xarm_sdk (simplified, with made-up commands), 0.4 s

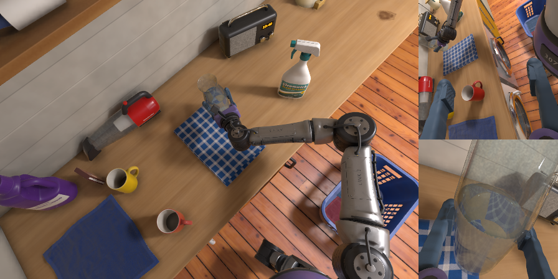R 597 -577 124, 76 -60 -27, -56 -80 21, 82. L 317 49 378, -10 -79 -60, -89 35 -31, 100. Camera 329 -192 897, 25 -27 -93, -87 -48 -10
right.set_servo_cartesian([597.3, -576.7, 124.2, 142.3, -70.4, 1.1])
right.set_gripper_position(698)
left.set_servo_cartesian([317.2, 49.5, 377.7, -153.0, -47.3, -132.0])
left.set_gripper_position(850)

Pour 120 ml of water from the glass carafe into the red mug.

right.set_servo_cartesian([602.1, -489.0, 127.7, 128.2, -64.7, 29.2])
right.set_gripper_position(510)
left.set_servo_cartesian([316.5, 50.3, 377.8, -152.9, -47.3, -132.1])
